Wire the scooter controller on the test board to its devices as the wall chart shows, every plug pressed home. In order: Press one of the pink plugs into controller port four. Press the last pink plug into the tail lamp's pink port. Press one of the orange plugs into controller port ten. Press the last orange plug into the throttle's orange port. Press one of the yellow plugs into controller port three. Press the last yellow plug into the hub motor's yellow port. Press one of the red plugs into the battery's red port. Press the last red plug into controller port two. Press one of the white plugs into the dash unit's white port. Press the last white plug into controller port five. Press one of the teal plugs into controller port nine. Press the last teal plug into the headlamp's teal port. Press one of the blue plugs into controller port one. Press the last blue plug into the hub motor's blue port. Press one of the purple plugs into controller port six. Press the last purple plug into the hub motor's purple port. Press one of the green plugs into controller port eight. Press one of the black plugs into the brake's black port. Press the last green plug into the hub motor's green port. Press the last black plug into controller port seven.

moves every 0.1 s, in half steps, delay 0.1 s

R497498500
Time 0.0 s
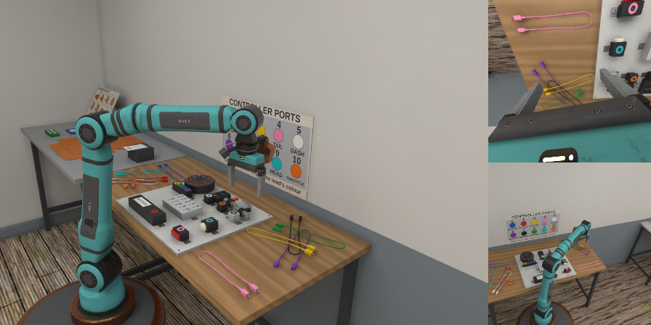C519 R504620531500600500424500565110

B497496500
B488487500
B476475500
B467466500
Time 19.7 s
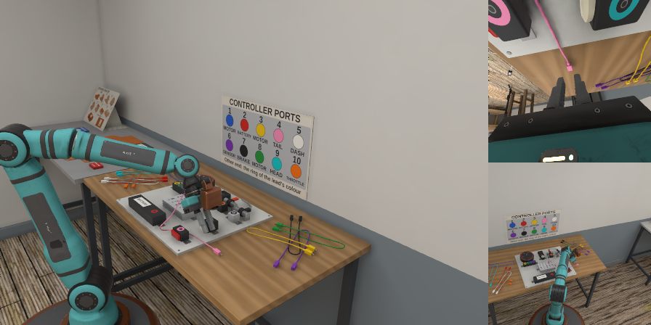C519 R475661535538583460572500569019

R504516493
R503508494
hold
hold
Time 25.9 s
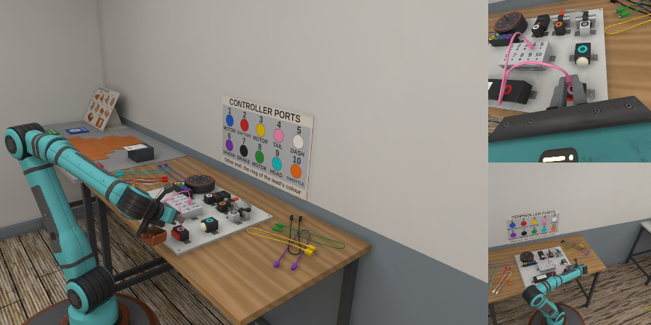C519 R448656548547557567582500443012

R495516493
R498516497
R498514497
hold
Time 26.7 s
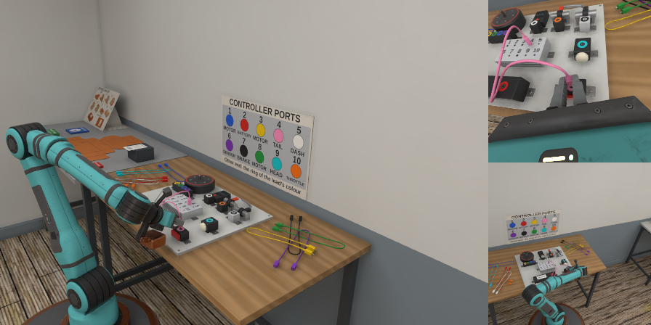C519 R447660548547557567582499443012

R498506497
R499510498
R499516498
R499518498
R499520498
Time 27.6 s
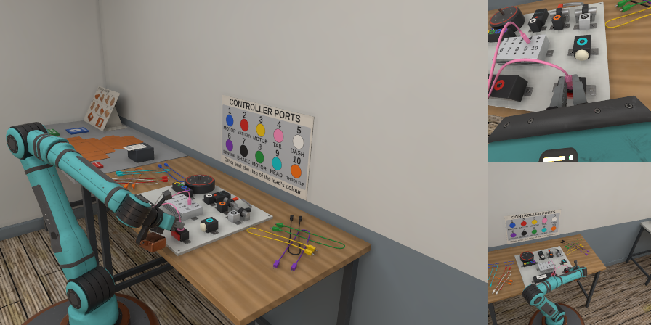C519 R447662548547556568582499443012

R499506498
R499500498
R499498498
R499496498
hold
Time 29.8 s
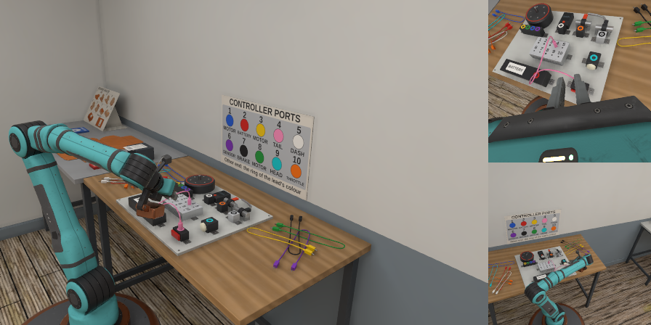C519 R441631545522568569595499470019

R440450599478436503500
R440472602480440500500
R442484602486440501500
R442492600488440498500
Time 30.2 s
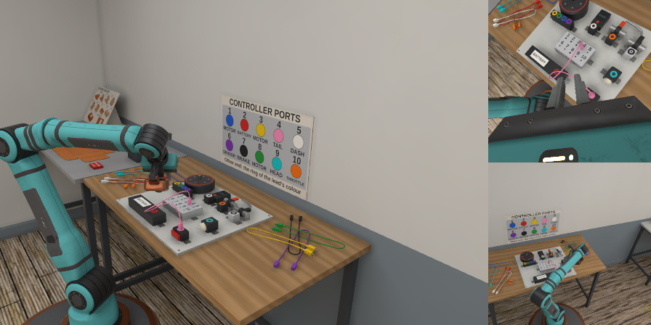C519 R432621559498578563600500504019

R443496598492438499500
R442498599494436497500
R444498599497432497500
R443498596499430497500
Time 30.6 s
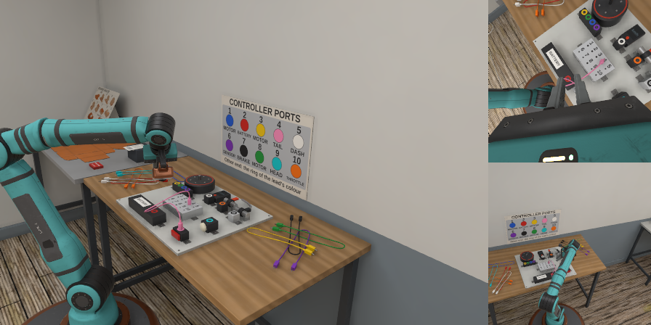C519 R424620575480582554594500534019

R443500597498428499500
R445500598498426499500
R444500598500426500500
R444498597500426500500
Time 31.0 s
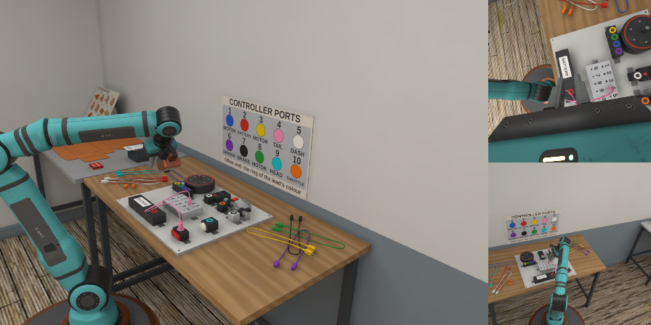C519 R415620591461583540572500569019

R443498600500424500500
R443500602502424499500
R443500605502422499500
R439500606502420499500
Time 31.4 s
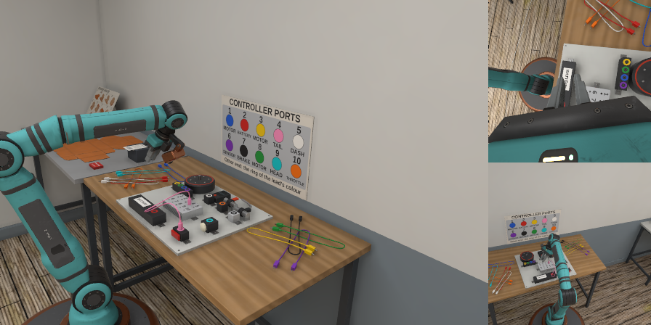C519 R407620606450584521540501592019

R438502609502418499500
R437506614501414498500
R435516617502408498500
R433528623502402498500
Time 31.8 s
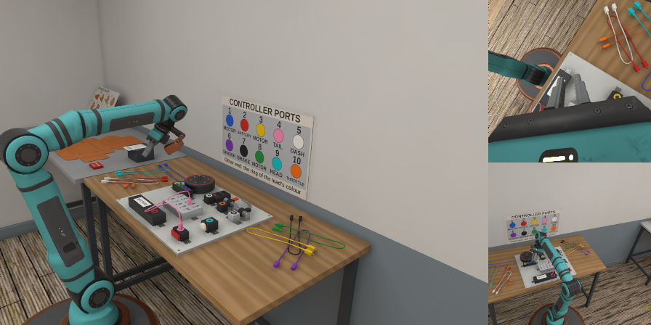C519 R399621620446584502504500600019

R430546627502396500500
R428566630502390500500
R428582631503386499500
R427592629503384499500
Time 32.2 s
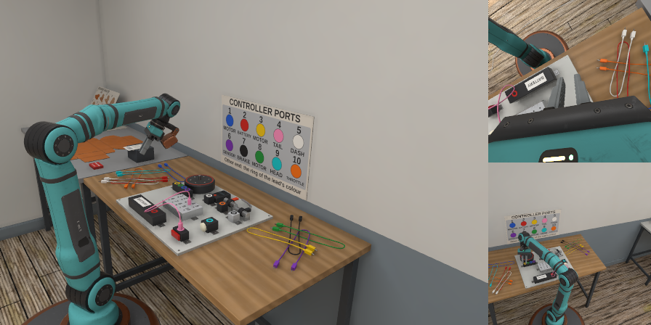C519 R390626638454585475453500588019

R429598627503384500500
R432600624503386500500
R438600612503394500500
R446598596504406500500
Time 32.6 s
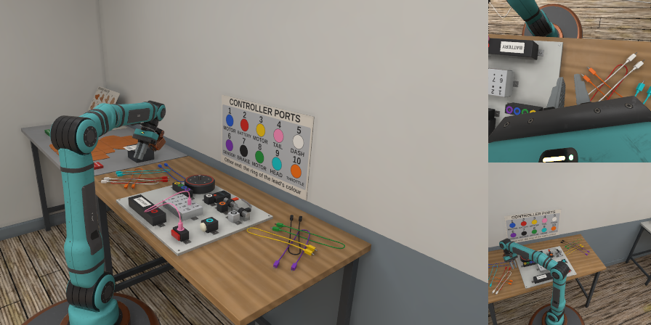C519 R378642660480586453408500540019

R459592565504426501500
R472584539502446500500
R485572512502466500500
R492560496
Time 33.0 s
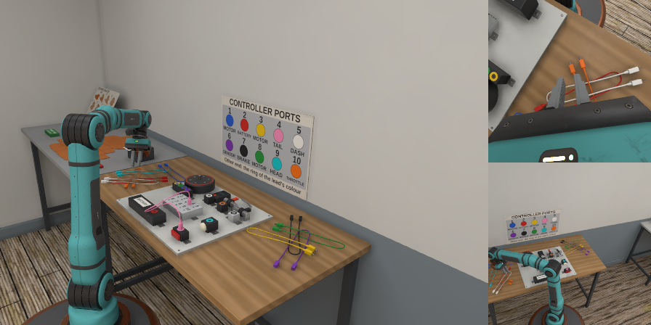C519 R372656671499586449400500502019

R498546486
R500532486
R500522488
R500512492
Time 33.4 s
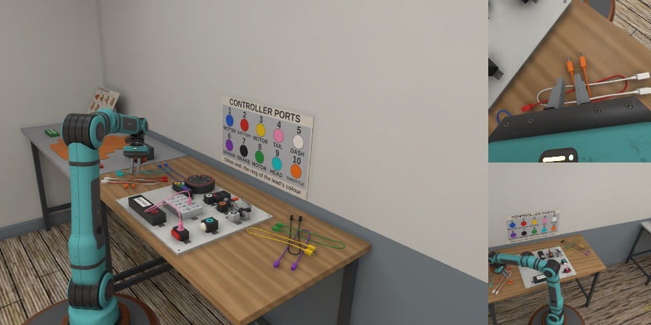C519 R372664669502586450400500496019

R500506494
hold
hold
hold
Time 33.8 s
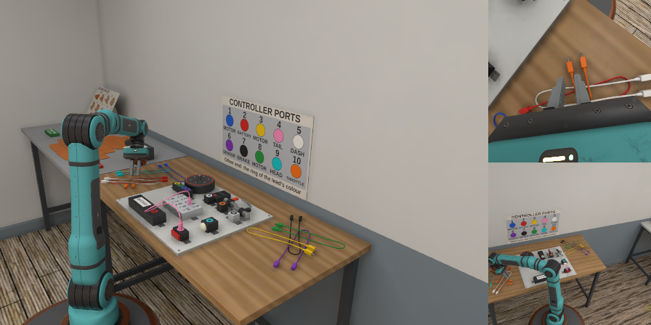C519 R372665669502587450400500496019

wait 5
R500506490500498500508
R499516482
R497532474502496500500
R495542468502496500500
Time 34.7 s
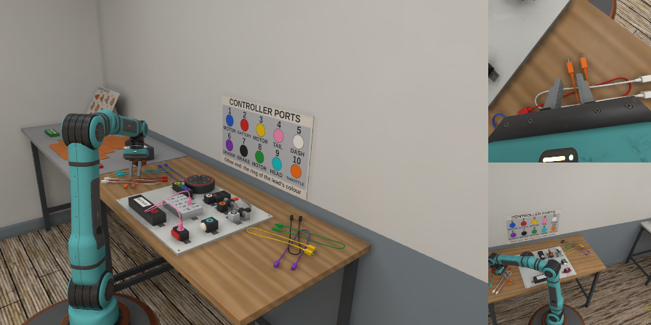C519 R372666668502586450400500496027

R497546468
R498544470
R499532478
R501522484
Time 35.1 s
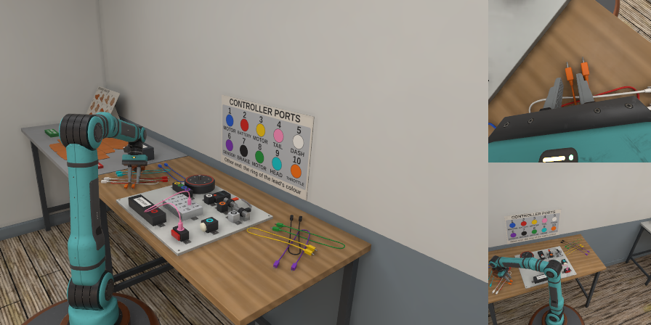C519 R371673664503587450400500494027

R501512490
hold
hold
hold
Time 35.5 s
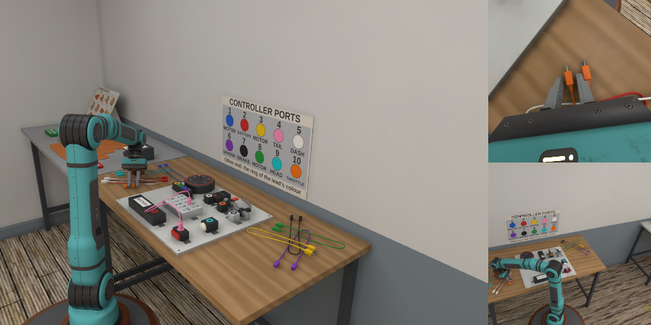C519 R371676662503587450400500494027

hold
R500496496500500500473
hold
hold
R500498498
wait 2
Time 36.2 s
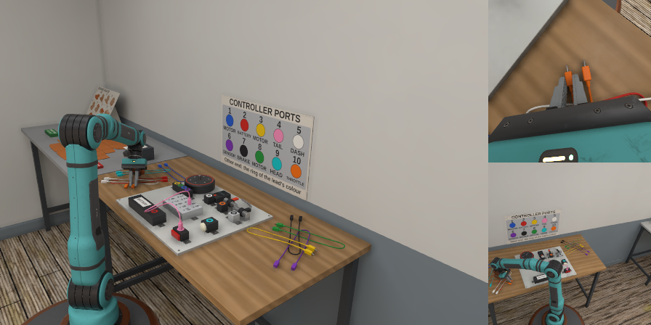C519 R371676662503587450400500494012

hold
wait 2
R500488498
R498474496
R496446492504500500500
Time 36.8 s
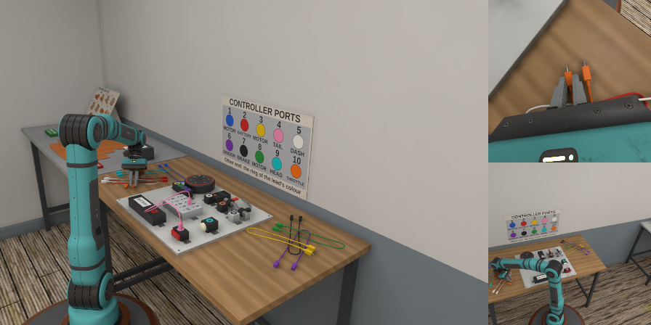C519 R371676662503587450400500494012

R493418488508500500500
R489382483512500501500
R487352479516500501500
R495326484518500501500
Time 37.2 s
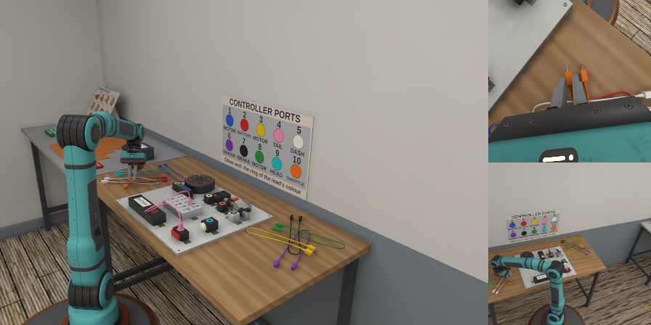C519 R370666661503588453400500494012

R507314490518500501500
R530308506520500501500
R549308521524500501500
R564310532530500502500
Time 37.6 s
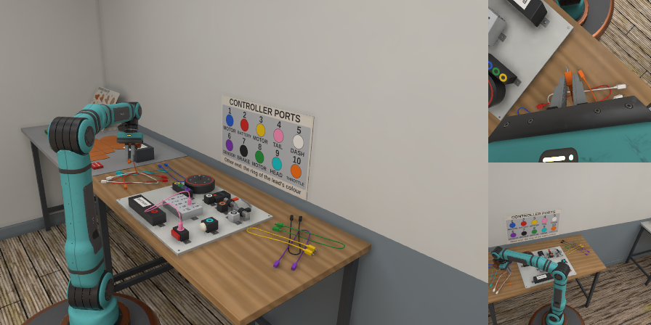C519 R371636660502593463400500494012

R574310538536500502500
R578310542540500502500
R578310542544498503500
R570312540548496503500
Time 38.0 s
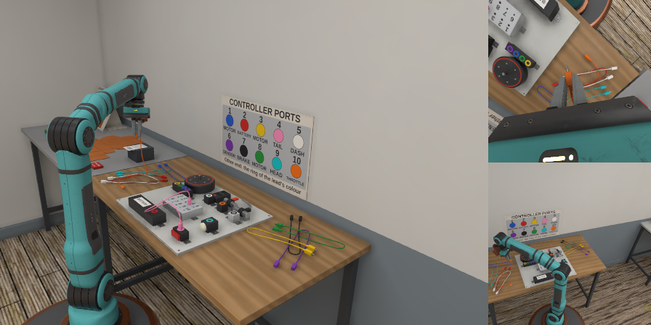C519 R382608666501598481400499494012

R556316533552492503500
R537330522552490503500
R517348513550488504500
R500372504544488504500
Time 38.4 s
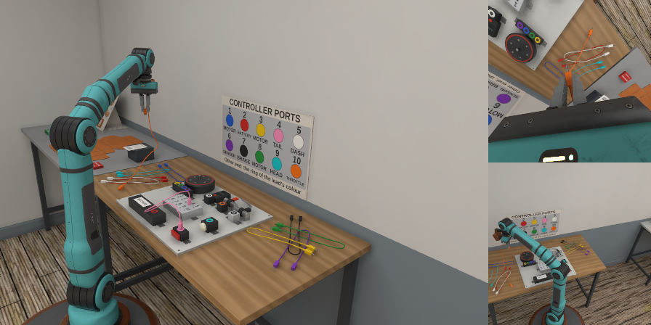C519 R389584671499600503400499491012

R488394497540488504500
R483410494536488504500
R481420491534488505500
R481428493534488505500
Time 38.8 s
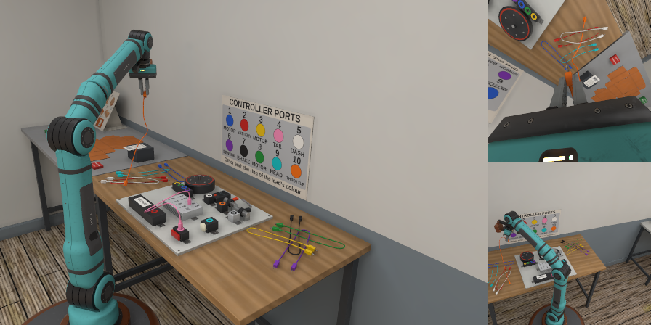C519 R388565672496596526401500484012

R481436493532488505500
R481446492529488506500
R479456492525488505500
R479466493521488505500
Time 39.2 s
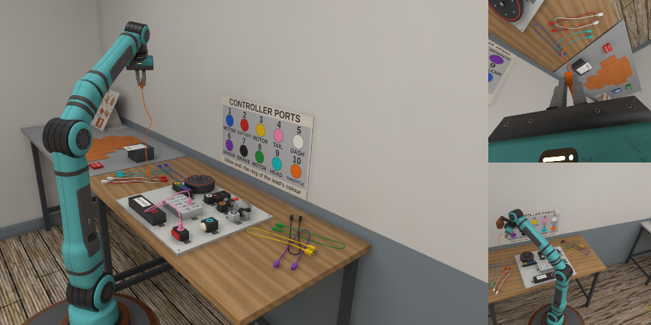C519 R386556671492592539402500479012

R483476494519490505500
R487482495
hold
hold
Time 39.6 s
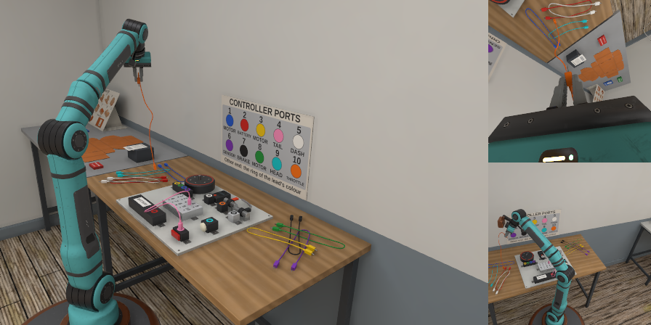C519 R383552670487587548404500473012

hold
hold
hold
hold
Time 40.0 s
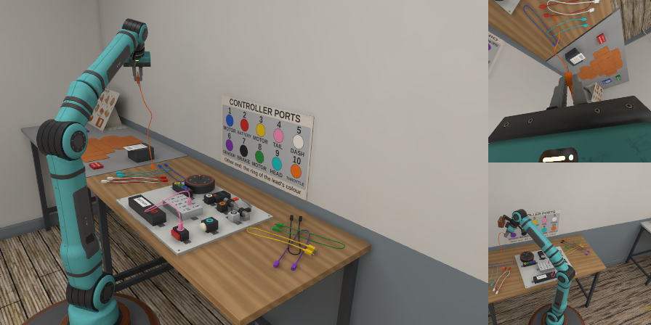C519 R383552670486586549404500473012

hold
hold
hold
hold
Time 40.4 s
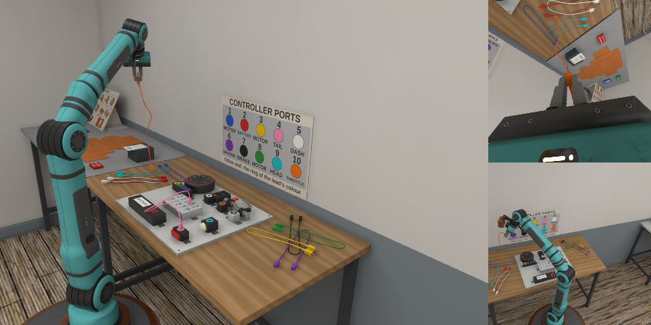C519 R383552670486586549404500473012

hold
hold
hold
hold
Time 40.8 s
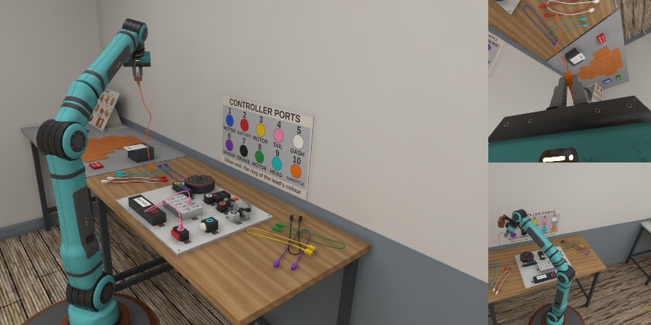C519 R383552670486586549404500473012

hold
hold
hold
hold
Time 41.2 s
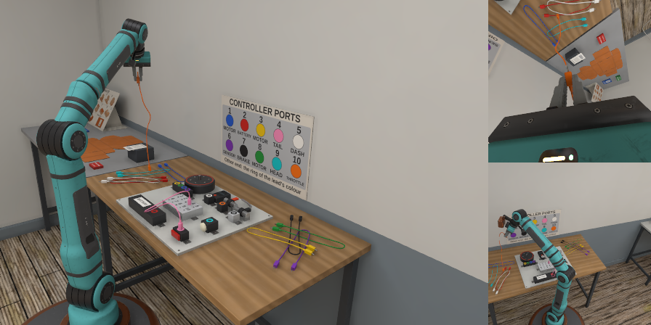C519 R383552670486586549404500473012

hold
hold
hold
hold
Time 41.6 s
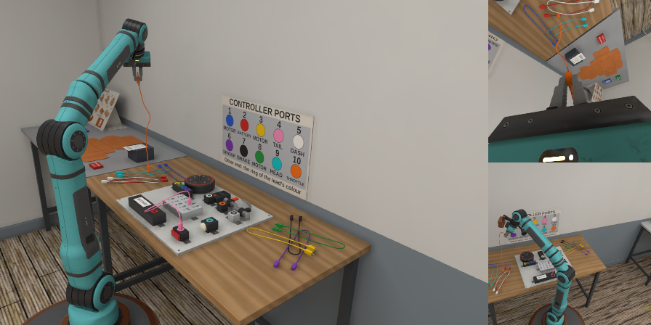C519 R383552670486586549404500473012

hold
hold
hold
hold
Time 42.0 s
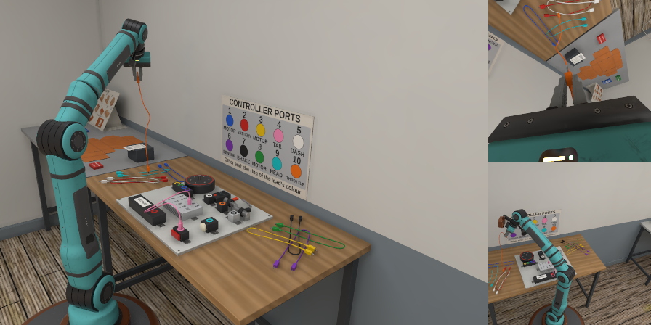C519 R383552670486586549404500473012

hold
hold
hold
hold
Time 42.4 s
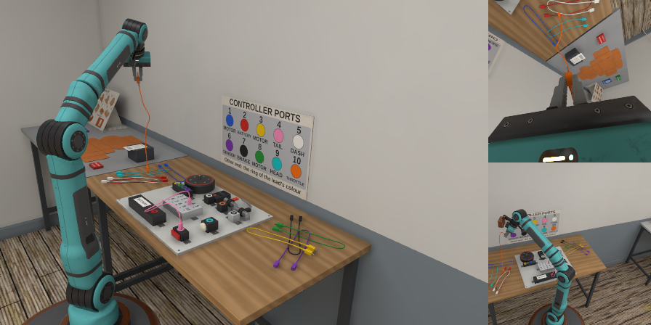C519 R383552670486586549404500473012

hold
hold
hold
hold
